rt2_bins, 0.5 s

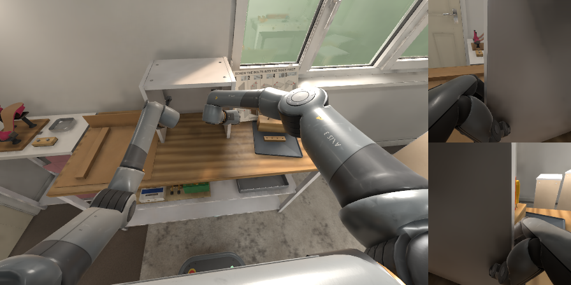R 747 -158 895, 64 -1 -77, 0 -100 1, 12, tips 17 33 123, 25 61 125, 6 61 124, -14 61 121. L 753 223 896, 65 0 -76, -1 -100 -1, 12, tips 17 -32 123, 25 -60 126, 6 -60 124, -14 -42 56. Base. Head -6 49. Camera 126 -8 1416, 66 -7 -75, -11 -99 0

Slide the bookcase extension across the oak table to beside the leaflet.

0 131 128 128 128 128 128 254 129 124 131 129 130 130 128 129 128 128 130 129 131 128 128 128 128 128 255 128 132 131 128 126 129 128 126 129 128 128 128 128 128 128 128 128
